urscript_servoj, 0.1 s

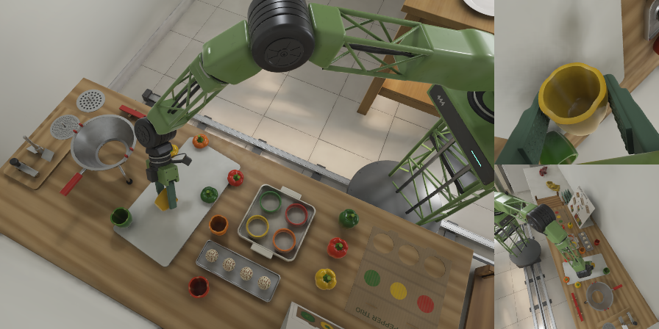R joints 9 70 72 53 53 -76, 1061 -2 51, 10 63 -77, -51 70 50, 56. Torso joints 870. Base. Camera 908 403 1055, -11 -43 -90, -97 24 1
servoj([0.1553, 1.2147, 1.2495, 0.9234, 0.9187, -1.3346])
rq_move(117)
set_torso([0.870])
set_base([0.000, 0.000, 0.0000])

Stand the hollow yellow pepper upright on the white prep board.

servoj([0.1665, 1.2169, 1.2731, 1.0281, 0.9270, -1.1980])
rq_move(126)
set_base([0.000, 0.000, -0.0004])
